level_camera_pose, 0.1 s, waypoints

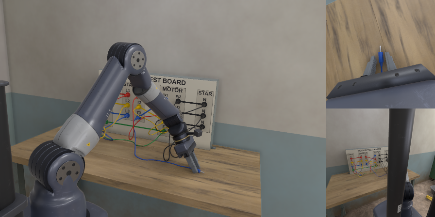R 158 486 962, 47 87 -17, -36 0 -93, 28. Base. Camera 503, 1 25 97, 100 -5 0
R539622490547587483464500407028 B500500500

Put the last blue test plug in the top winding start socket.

R539621490547586481464499407000
